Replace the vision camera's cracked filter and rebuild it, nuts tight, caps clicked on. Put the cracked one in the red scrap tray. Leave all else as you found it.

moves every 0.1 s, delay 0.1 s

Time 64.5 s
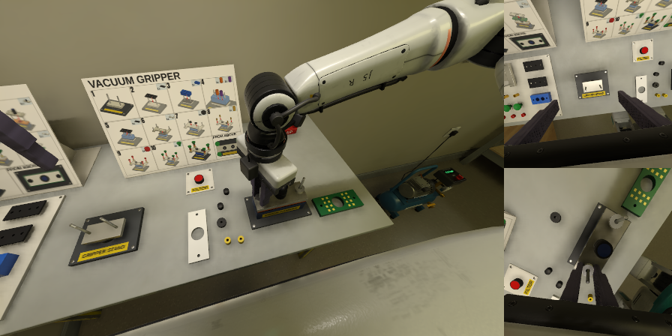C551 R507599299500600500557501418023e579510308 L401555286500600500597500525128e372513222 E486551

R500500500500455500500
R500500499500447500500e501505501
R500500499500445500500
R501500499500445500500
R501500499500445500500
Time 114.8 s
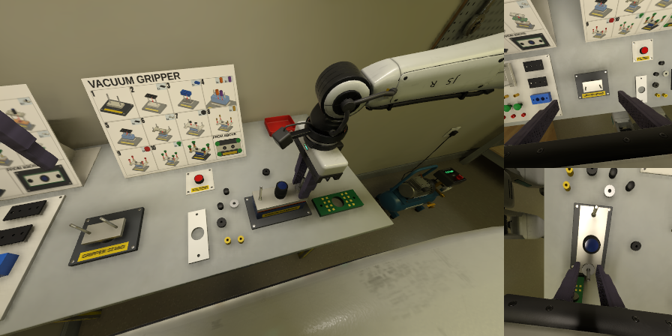C551 R533598306500600500491500600035e606514296 L401555286500600500597500525128e372513222 E486551

R500500500500555501500
R500500500500556501500e498495498
R500500500500556500500
R500499501500556500500
R500500500500556500500e498494499
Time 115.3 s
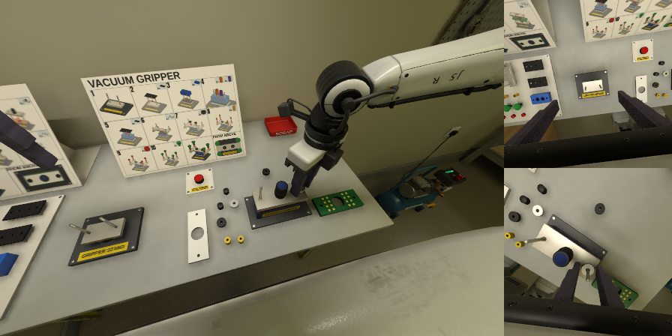C551 R533598306500600500583500556035e605511296 L401555286500600500597500525128e372513222 E486551

R500500500500556500500
R500500500500555500500
R500500500500551500465e497493499
R500500500500532500500
R500500500500511500500
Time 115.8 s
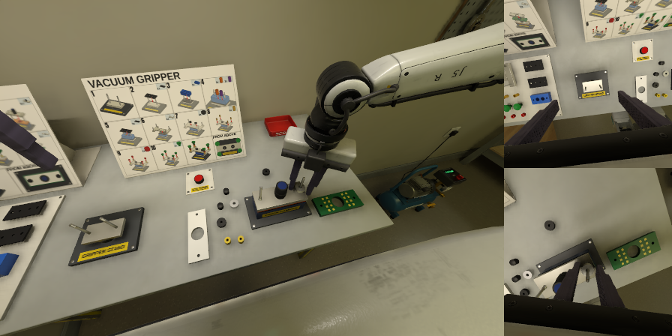C551 R533598306500600500592500461035e604508295 L401555286500600500597500525128e372513222 E486551

hold
hold
hold
R501500500500496499500
R501500500500477499500
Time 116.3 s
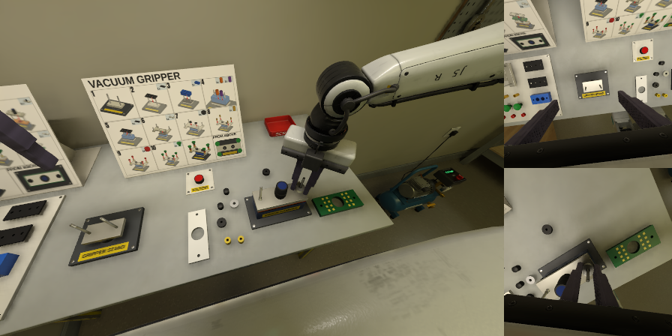C551 R533598306500600500591500458023e604508295 L401555286500600500597500525128e372513222 E486551

R501500500500457500500
R501500500500448500500e500506501
R501500500500446499500
R501500500500446500500
R501500500500446500500e501503500
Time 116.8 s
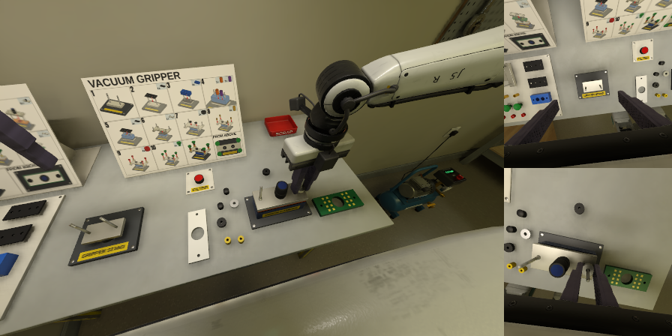C551 R533598306500600500591500540023e605510295 L401555286500600500597500525128e372513222 E486551

R501500500500446499500
R501500500500446500500
R501500500500447500500e503503500
R501500500501447500500
R501500500500446500500
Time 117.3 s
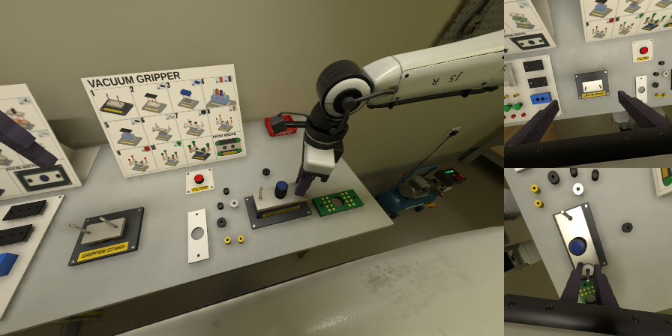C551 R533598306500600500512500599023e606513296 L401555286500600500597500525128e372513222 E486551

R501500500500446499500
R501500500501446500500e500502500
R501500500500446500500
R501499500500446499500
R501498500501446500500e500503500
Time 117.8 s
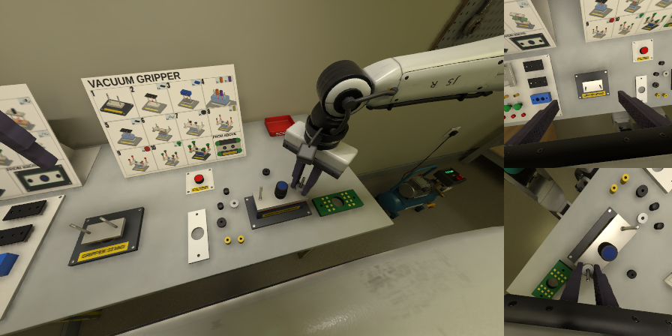C551 R533598306499600500421500561023e607515296 L401555286500600500597500525128e372513222 E486551

R501497500501446500500
R501496500500446500500
R501496500500447500500e499500500
R500498500501450500500e499499500
R500499500501469499500
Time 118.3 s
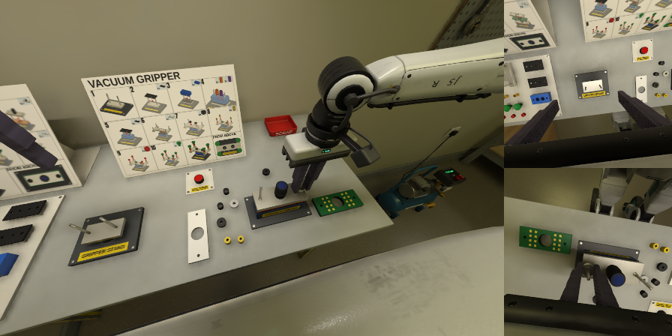C551 R533597306499600500407499464023e607517296 L401555286500600500597500525128e372513222 E486551

R500499500500490500500
hold
R500500500500500500500
R500499500
R499491500500503500500
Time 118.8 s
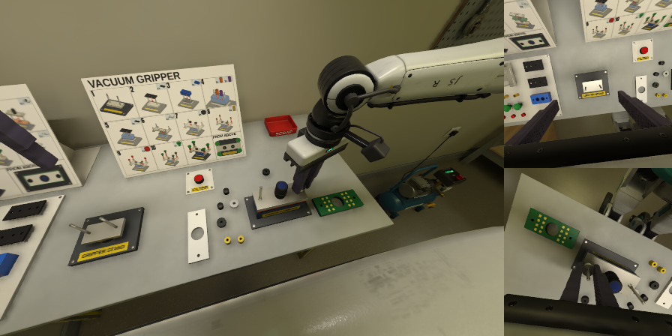C551 R534597306500600500415500448023e607517296 L401555286500600500597500525128e372513222 E486551

R499481500500508500500
R500470500500516500500
R499463500500522500500
R493467497499523500500e492482498
R483477494499523500500e484479503
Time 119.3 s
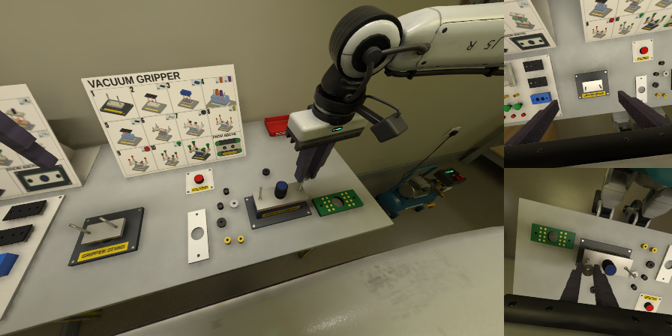C551 R533584306499600501405500468023e608513294 L401555286500600500597500525128e372513222 E486551

R468489489500526500500e469478511
R455497484500530500500e456477516
R448500481500532500500e447477515
R446503481500534501500e445480511
R448511482500538501500e445484508
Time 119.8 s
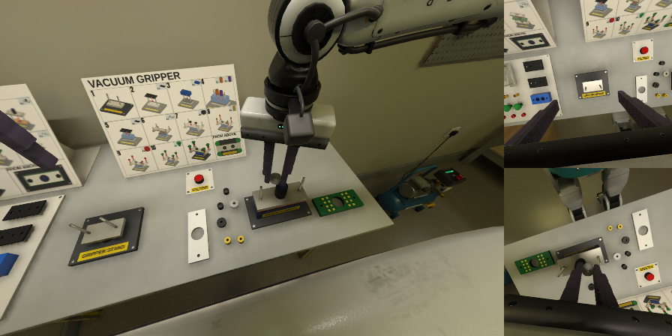C551 R511578298501600500404501527023e588500300 L401555286500600500597500525128e372513222 E486551

R453521484500541501500e446489505
R464535488500542502500e454497504
R476547492500542502500e462504504
R488552496500538502500
R496551499500532501500
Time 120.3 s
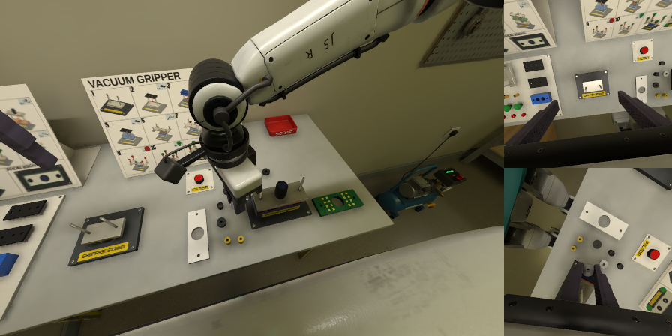C551 R491596291501600500451501587023e559495303 L401555286500600500597500525128e372513222 E486551

R500540500500520501500
R500526500501510501500
R500512500
R500503500500501500500
R501500500
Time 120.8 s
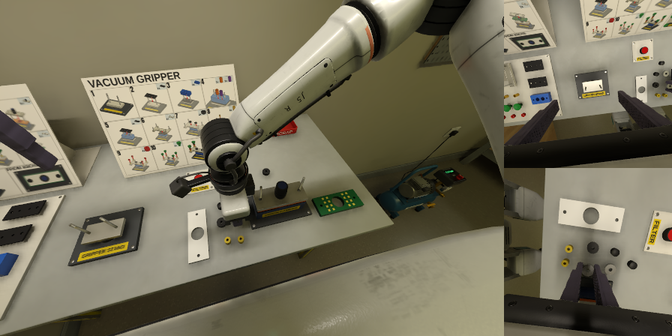C551 R491611291500600500476500597023e551501305 L401555286500600500597500525128e372513222 E486551

hold
R500501500
R500507500
R500513500
R500513500
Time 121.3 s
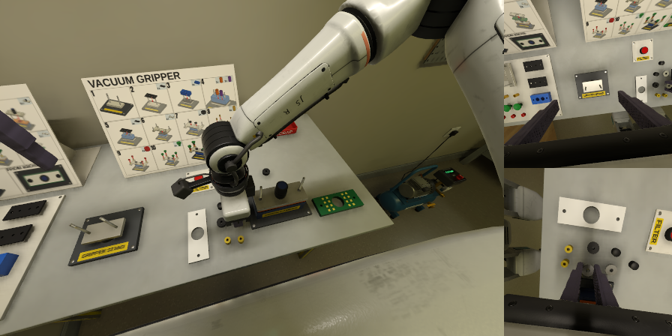C551 R491614291500600500476500597023e551502306 L401555286500600500597500525128e372513222 E486551

R500510500500500500515
R500506500
hold
hold
hold
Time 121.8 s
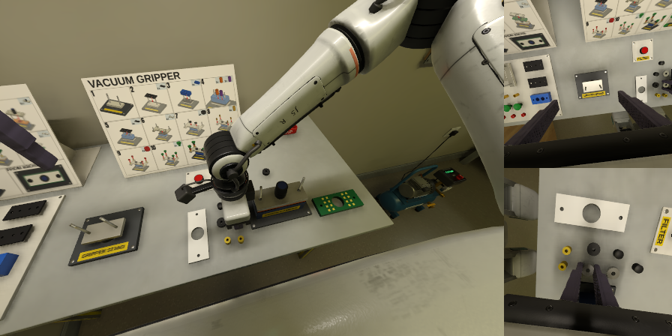C551 R491617291500600500476500597029e549505307 L401555286500600500597500525128e372513222 E486551

hold
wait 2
R500490500
R500477500
R500460500e515478491
R501447501e520474488
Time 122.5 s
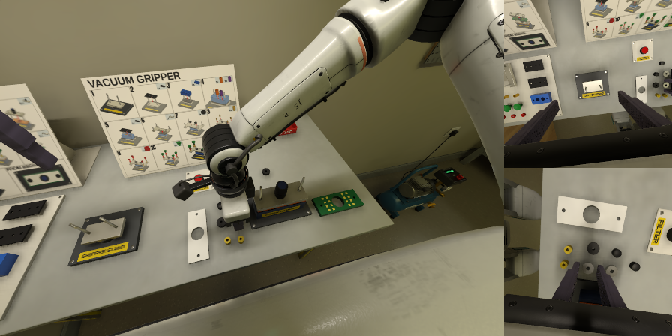C551 R491614291500600500476500597038e551502306 L401555286500600500597500525128e372513222 E486551

R505442502e526475487
R512444504500500500532e532480487
R527454510e542487488
R541466516e551495489
R549481520e555504490
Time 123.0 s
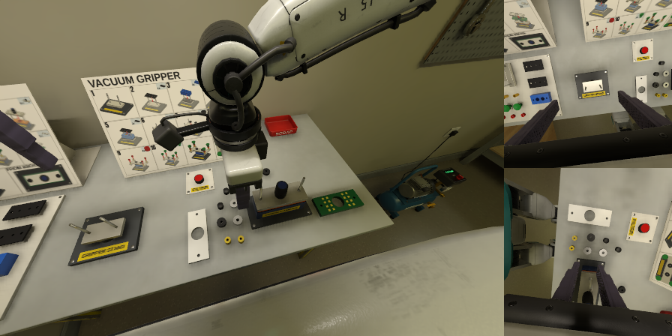C551 R497583293499600501476499597038e568490299 L401555286500600500597500525128e372513222 E486551

R550495521499500499500e552510491
R540508516
R526519510
R513530505
R503536502
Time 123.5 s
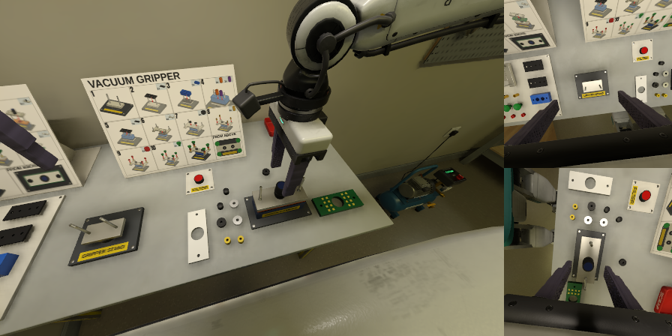C551 R519582302499600500476500597070e592495295 L401555286500600500597500525128e371513222 E486551

R500537500
R500534500e491509510
R500526500
R500517500500500500460
R500508500500500500460
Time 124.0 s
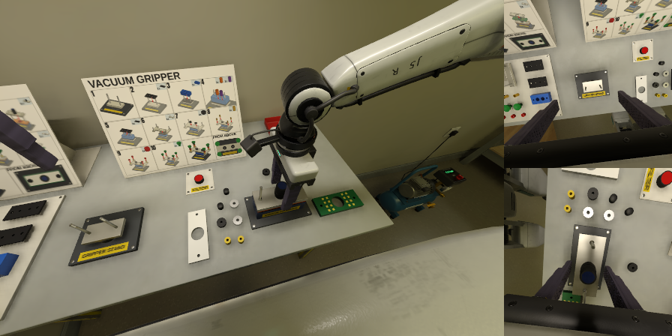C551 R520601303500600500476500597070e588502301 L401555286500600500597500525128e372513222 E486551

R500502500501500500460
hold
hold
R500500501500500500460
R500500500500500500490
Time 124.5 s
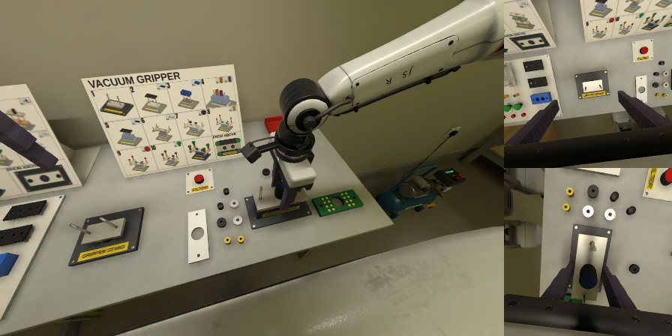C551 R520603303500600500476500597056e587502301 L401555286500600500597500525128e372513222 E486551

R500500500500500501490
R500500500500500500490
R500500500500500500500
hold
hold
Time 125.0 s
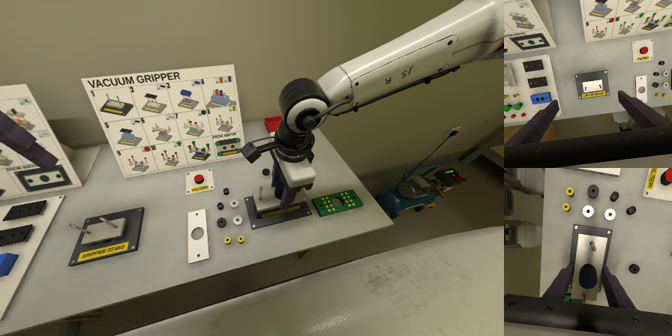C551 R520603303500600500476500597056e588502301 L401555286500600500597500525128e372513222 E486551

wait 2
R500493500
R500485500
R500474500
R500466500
R500462500e507486487
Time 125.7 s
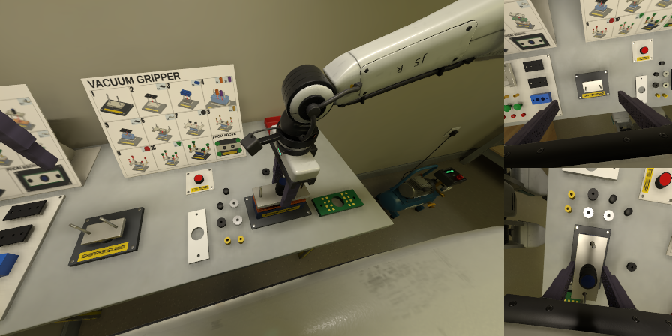C551 R520597303500600500476500597056e590500299 L401555286500600500597500525128e372513222 E486551

R501464501e507486487
R507470504e511492489
R516478509e518499489
R530488518e528509488
R542496525e536517486
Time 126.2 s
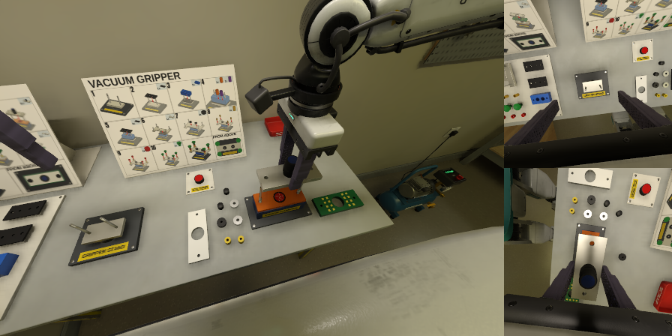C551 R524579305500600500476500597056e596496293 L401555286500600500597500525128e372513222 E486551

R549499528e537521483
R550502529e534522483
R548509528e530529487
R545518526e524531490
R536533521e517530494
